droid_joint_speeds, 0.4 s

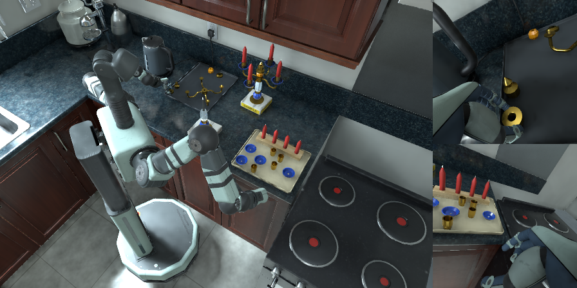R joints 147 18 -61 119 -63 -6 -19, 405 -397 137, 7 41 -91, 99 -17 0, 32, tips 13 9 104, 12 70 105, 5 37 62, -9 34 55. L joints 120 114 57 125 53 36 -31, 378 475 17, 32 -23 -92, -58 -81 1, 15, tips 13 -20 105, 13 -58 105, 5 -37 54, -8 -34 49. Torso joints 768. Base. Camera 15 -857 1212, 27 56 -78, 89 -46 -1

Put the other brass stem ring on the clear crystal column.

[0.00, 0.00, 0.00, 0.00, 0.00, 0.00, 0.00, 0.60, 0.000, 0.000, 0.000, 0.000, 0.000, 0.000, 0.000, 0.000, 0.000, 0.000, 0.000, 0.000, 0.02, -0.04, 0.26, 0.12, 0.33, -0.13, 0.18, 0.99, 0.001, 0.012, 0.002, -0.003, -0.013, 0.004, 0.000, 0.000, 0.005, 0.000, -0.002, 0.003, 0.000, 0.000, 0.000, 0.000]
